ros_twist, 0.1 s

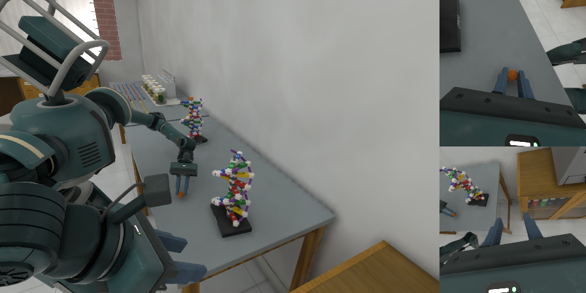R 480 -411 1132, 55 46 -70, 64 -77 0, 44. L 349 125 811, 0 -72 -69, -100 0 0, 21. Base. Camera 529 -630 1429, -4 89 -46, 100 6 4

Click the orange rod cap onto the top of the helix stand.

right_twist: {linear: {x: 0.000, y: 0.000, z: 0.000}, angular: {x: 0.00, y: 0.00, z: 0.00}}
right_gripper: {position: 0.044}
left_twist: {linear: {x: 0.094, y: -0.044, z: 0.217}, angular: {x: 0.00, y: 0.00, z: 0.00}}
left_gripper: {position: 0.011}
cmd_vel: {linear: {x: 0.000, y: 0.000}, angular: {z: 0.00}}
